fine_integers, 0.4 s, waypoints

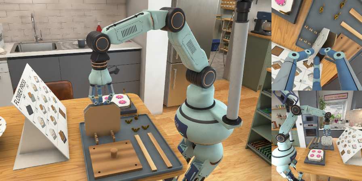R 533 139 1111, -1 0 -100, 0 100 0, 18, tips 0 -17 147, 15 9 147, -15 8 147. Base. Camera 654 996 1545, -28 -87 -40, -96 29 2
53326,13859,111136,-49,-31317,75,1817,0,-1678,14671,1500,867,14667,-1500,830,14684,0,0,0

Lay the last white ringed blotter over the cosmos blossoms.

53302,13860,110235,-54,-31319,76,406,0,-943,14670,990,510,14662,-755,400,14684,-21,-5,2
